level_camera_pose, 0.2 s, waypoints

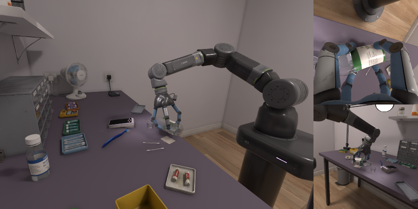R 71 314 660, 26 93 -25, -1 -26 -97, 65, tips 0 -43 146, 40 -5 146, -4 39 146, -40 5 146. Camera 375, 2 31 95, 100 -5 0
R518578415526593475499474403065t500500500i500500500m500500500r500500500

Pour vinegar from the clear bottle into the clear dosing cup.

R518580415520596481501480402051t500514497i482505495m504482495r520495495
